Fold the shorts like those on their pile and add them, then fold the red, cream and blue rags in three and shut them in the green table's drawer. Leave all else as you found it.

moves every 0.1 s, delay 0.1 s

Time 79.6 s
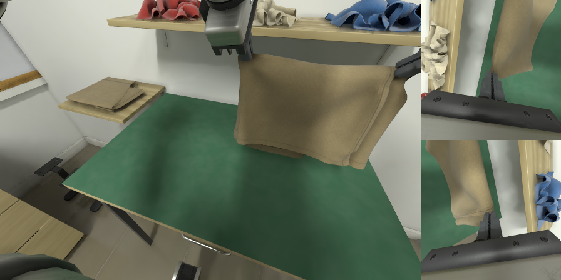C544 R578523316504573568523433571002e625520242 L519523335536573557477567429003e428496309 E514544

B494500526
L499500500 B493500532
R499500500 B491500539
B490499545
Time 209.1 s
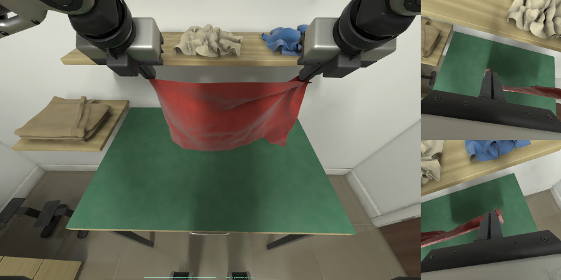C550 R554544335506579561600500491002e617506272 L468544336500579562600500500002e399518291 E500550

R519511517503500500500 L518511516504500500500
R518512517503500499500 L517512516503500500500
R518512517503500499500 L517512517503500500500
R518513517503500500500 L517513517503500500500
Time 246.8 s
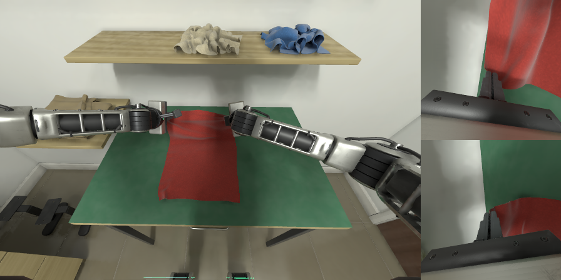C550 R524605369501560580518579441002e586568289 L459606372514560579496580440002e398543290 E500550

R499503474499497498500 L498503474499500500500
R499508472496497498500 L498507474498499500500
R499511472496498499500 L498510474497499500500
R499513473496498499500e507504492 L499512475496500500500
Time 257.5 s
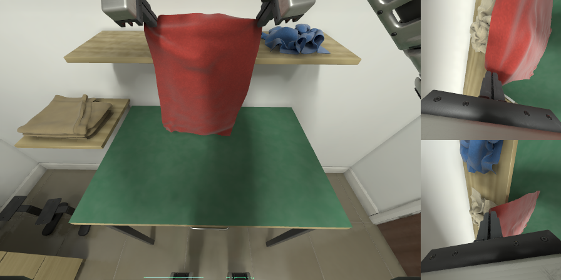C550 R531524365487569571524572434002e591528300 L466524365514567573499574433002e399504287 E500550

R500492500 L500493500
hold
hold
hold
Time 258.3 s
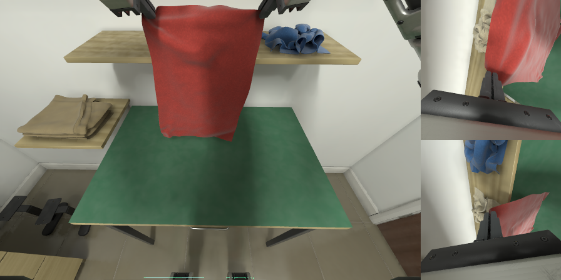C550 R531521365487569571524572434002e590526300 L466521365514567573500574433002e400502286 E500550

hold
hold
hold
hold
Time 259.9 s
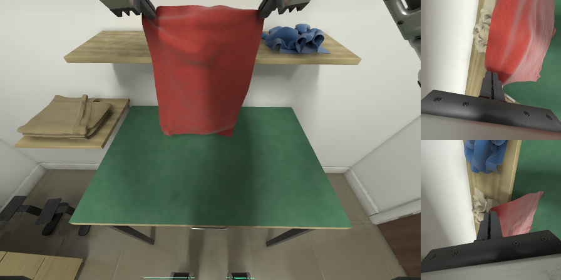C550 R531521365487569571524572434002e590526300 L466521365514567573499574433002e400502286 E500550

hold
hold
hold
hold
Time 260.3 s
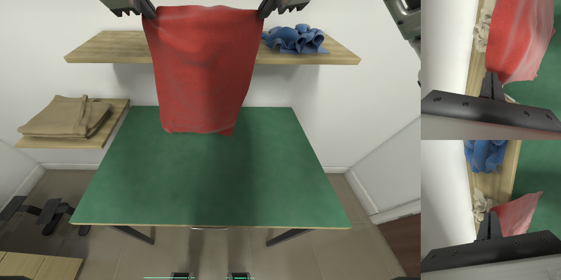C550 R531521365487569571524572434002e590526300 L466521365514567573499574433002e400502286 E500550

hold
hold
hold
hold
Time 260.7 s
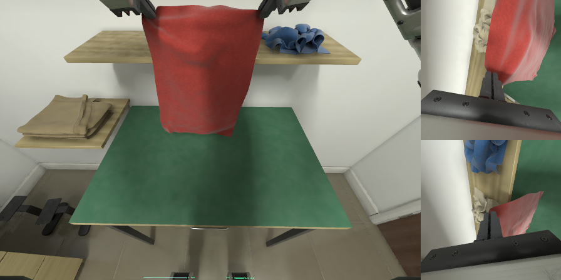C550 R531521365487569571524572434002e590526300 L466521365514567573499574433002e400502286 E500550

hold
hold
hold
hold
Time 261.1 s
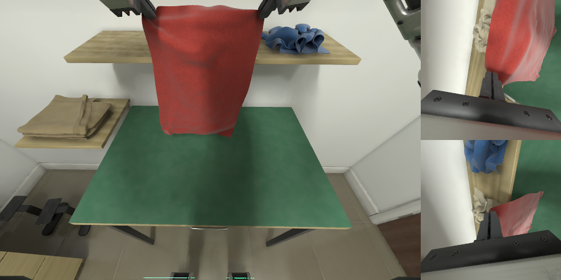C550 R531521365487569571524572434002e590526300 L466521365514567573499574433002e400502286 E500550

hold
R501502500499500500500 L500504500499500500500
R501505500497500500500 L500509500497500500500
R501509499495500500500 L500515499495500500500
R500513497494500500500 L500520497493499500500
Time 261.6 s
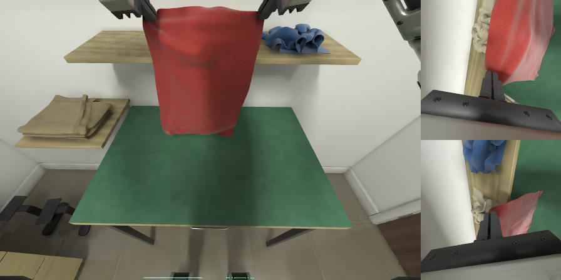C550 R531522365487571570524570433002e590526300 L466523365514568572500573431002e400502287 E500550

R500515496493500500500 L500523496492499500500
R501516495492500500500 L500524495492500500500
R501516493491500500500 L500522493492500500500
R500516490491500500500 L500521491491500500500
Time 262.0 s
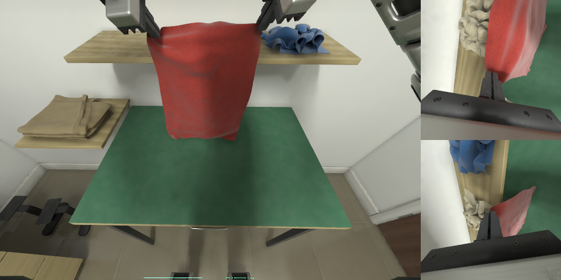C550 R531528363487577562524563426002e589528301 L467532364514575564500565424002e400505288 E500550

R500515486491500500500 L500518486491500500500
R501515481491500500500e504503498 L499517481491500500500
R500515476491500500500e511497494 L499516476492500501500e494500495
R500515471492500500500e515491492 L500515472491500501500e493499494
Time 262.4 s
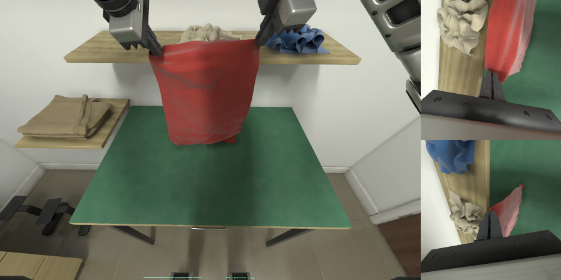C550 R531535357487585552524553419002e590530300 L467540358515583554500555416002e399507288 E500550

R500514468492500500500e516491491 L500514468491500500500e493500494
R501515466491500500500e514491491 L499515466491500500500
R500515465490500500500e514493491 L499515465491500500500
R500516464491500500500 L499515465491500501500
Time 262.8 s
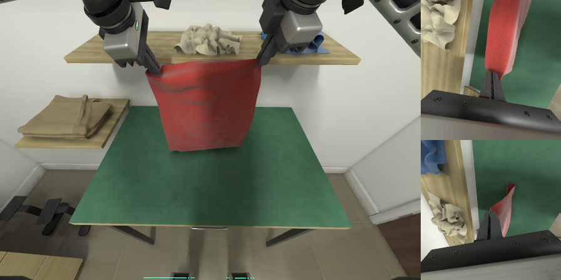C550 R531541345487590541524543413002e596527297 L467547345515589544500544410002e396507286 E500550

R500516465491500500500e511503493 L500515466491500501500
R500518468491500500500e511497492 L500516468491500500500
R500518471491500500500 L500517471491500500500
R500518473491499500500 L499519474491500500500
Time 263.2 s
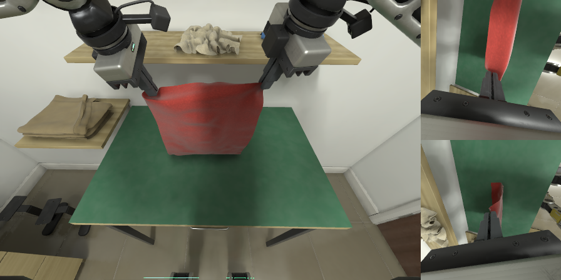C550 R531548330487595530524532408002e601526294 L467553330514593532500533406002e393509283 E500550

R500521476490499500500 L500521476491500500500
R500522478491500500500 L500522478491500500500
R500523479491500500500 L500523479491500501500
R501524479491500500500 L500524479491500501500
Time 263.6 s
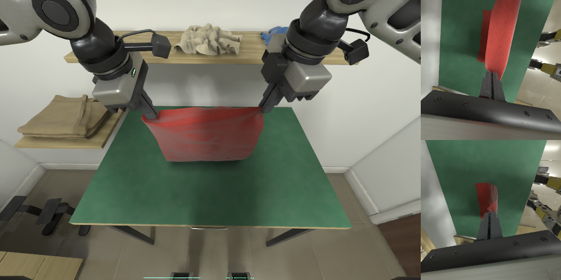C550 R531557320487598517524520405002e603529292 L467562320515597520500520402002e391512283 E500550

R501525479491500500500 L500525479491500500500e498507500
R500526480491500500500 L499526480491500500500
R500526481491500500500 L499526481491500500500
R500526482491500500500 L500526481491500500500
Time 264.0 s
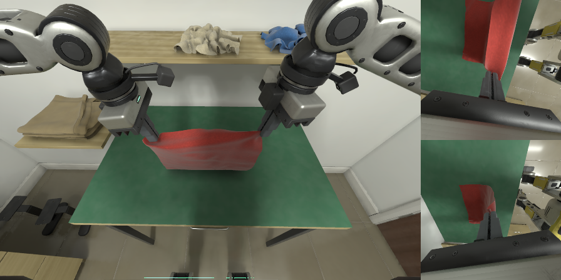C550 R531568311487599504524507403002e605535290 L467572311514599508500508400002e391516283 E500550

R500525482492500500500 L500526482492500500500
R500525482493500500500 L500526482493500500500
R500526483493500500500 L500526483493500500500
R500526484493500500500 L500526484494500500500
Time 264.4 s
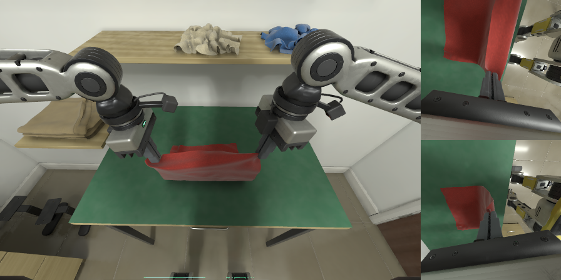C550 R531579303486599493524496403002e606541288 L467584303515599496500496400002e390521284 E500550

R500525485494500500500 L500525485494500500500
R500522487495500500500 L499522487495500501500e503508503
R500517491496500500500 L500517491496500501500e502506503
R501511494e502502497 L500511494497500500500e501504501
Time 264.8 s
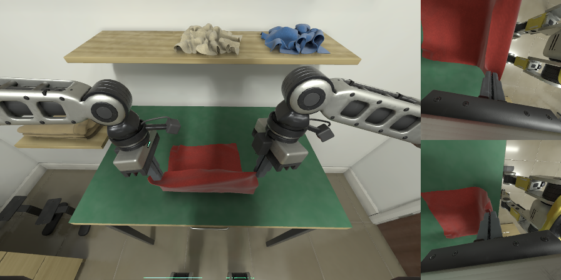C550 R531589297487598484524487404002e607546286 L467594297514598487500487401002e391526284 E500550

R501506497499500500500 L500506497
hold
hold
hold
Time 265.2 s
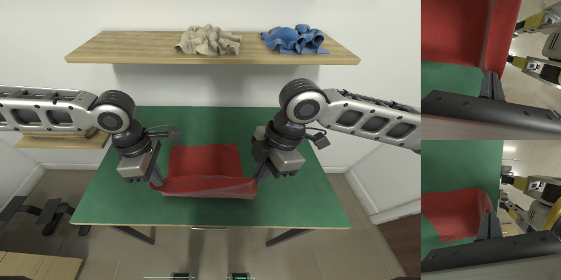C550 R531593295486597482524485404002e607547285 L467597295514598485500485401002e391528285 E500550

hold
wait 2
R500503498499500500500 L500503496
R500507495 L500507492499500500500
R501513490498500500500 L500513486498501500500
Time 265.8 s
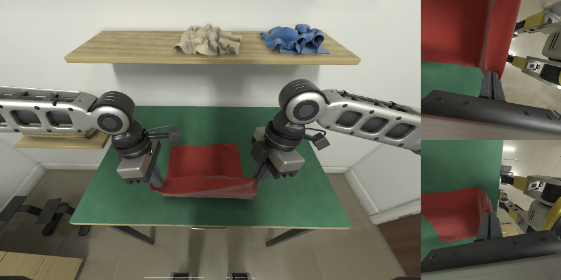C550 R531593294486597481524484404002e607547285 L467598294514598485500484401002e391528285 E500550

R502518488498500500500 L501517482498501501500
R502520486497500500500 L502520479498500501500
R502519487497500500500 L502519479497500500500
R502515490 L501515484
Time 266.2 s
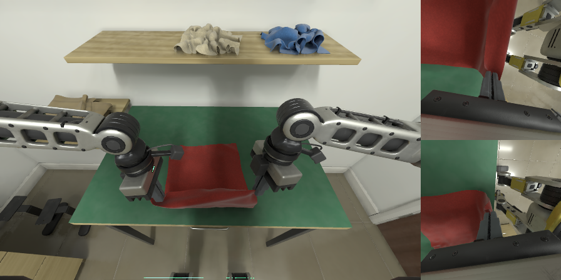C550 R532601289486596477524481405002e608550282 L467606286514597481500481402002e391532285 E500550

R501510494499500500500 L500510490
R500505499 L500505497
R500503505 L499503504
R500504511501500500500 L499503510501500501500
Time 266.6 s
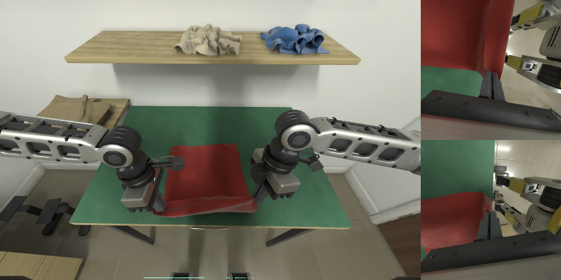C550 R532605288486596476524480405002e609553281 L468609283514597480499480402002e391535285 E500550

R499505515502500500500 L499504513
R499506517503500500500 L499505515502500500500
R499507518504500500500 L499505516503500500500
R499509518504500500500 L499506516505500500500e501498502
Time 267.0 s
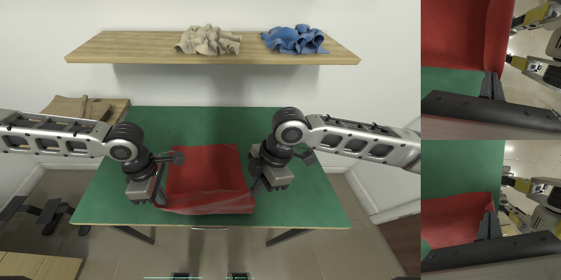C550 R531607294486597479524483404002e607553282 L467611289514597482500482402002e392535286 E500550

R499510517505500500500 L499507516505500500500
R500510517505500500500 L498508516505499500500
R500510517505499500500 L499509515505499500500
R499511517505499500500 L499510514505499500500
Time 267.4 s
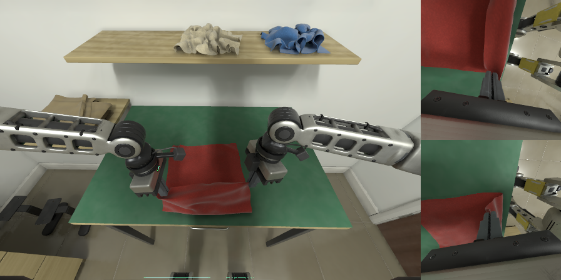C550 R531611301486598486524489404002e606554283 L467614296514598489500489401002e393535286 E500550

R499512516505500500500 L499510514505500500500
R499513516505500500500 L499510514505500500500
R499513516505499500500e496501503 L499511514505499500500
R499514515506499500500 L499512514505499500500
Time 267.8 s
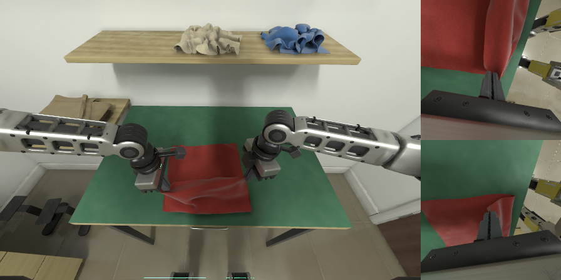C550 R531616308486599493525496403002e604556284 L466619302514599497501496400002e394537287 E500550

R499514515506500500500 L499512514506500500500
R499515514505500500500 L499512512506500500500
R499515514505500500500 L499513512505499500500
R499516514505499500500 L499514512505499500500
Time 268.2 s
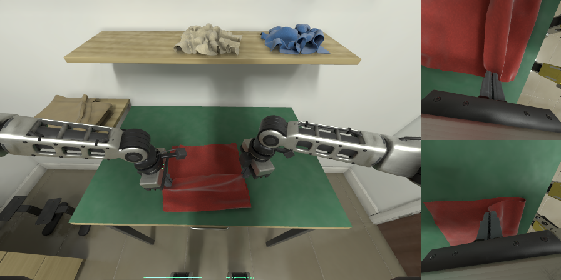C550 R530623314487599500526503403002e603558284 L466624307514599505501504400002e395539287 E500550

R499516513505499500500 L499515511505499500500
R499517512505500500500 L499514510505500500500
R499516510505500500500 L499513509505500500500
R500512508 L500510507
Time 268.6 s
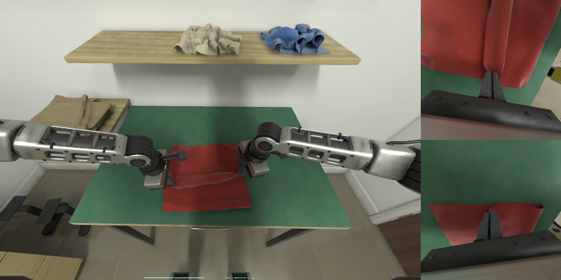C550 R530630320487599507526510404002e601561284 L466630312514598511502511401002e396543288 E500550

R500508505502500500500 L500507504502499500500
L500503502
R500501501501500500500 L500501501501500500500
hold
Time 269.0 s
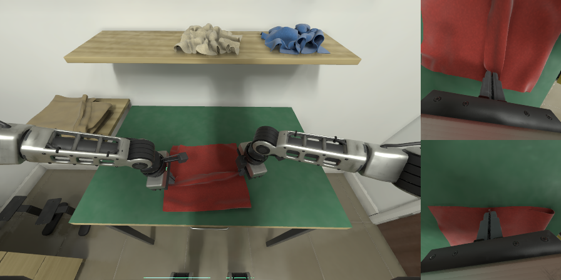C550 R530633322487599510527513405002e599562284 L466633313514598514503514401002e397545288 E500550

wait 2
R500500502 L499500502499500500500
R499500504499500500500 L499500505
R499500505 L499500507499500500500
R500500505498501500500 L499501506498500500500e505496505
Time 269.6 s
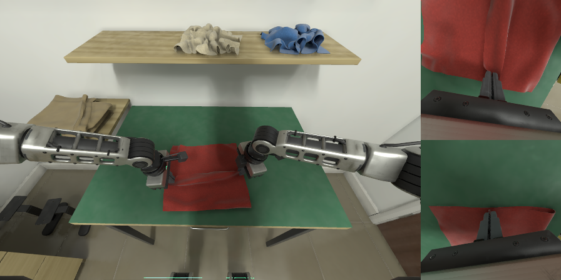C550 R529633322487599509527512404002e599562285 L465633314514598513503513401002e397545288 E500550

R500501505 L500501506
R499501505 L500501505498500501500
hold
L499500501500500500500
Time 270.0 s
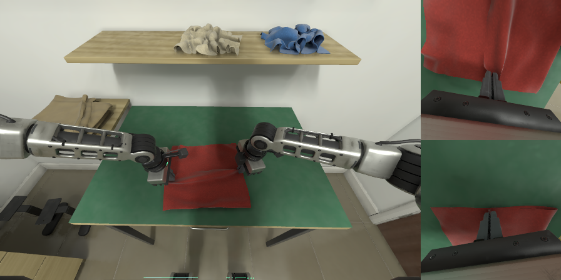C550 R529633324487599507526511404002e598562286 L465633317514598511503510401002e399544290 E500550

hold
R500500500499500500500
hold
hold
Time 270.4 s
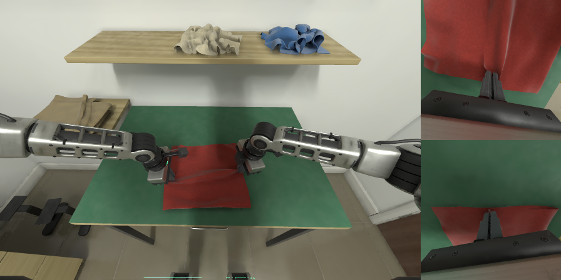C550 R529633325487599507526510404002e597562286 L465633317514598511503510401002e398543290 E500550

hold
hold
R500500501500500500512 L500499502500500500512
R500499503500500500514 L500499503500500500514
R500498504 L500498504
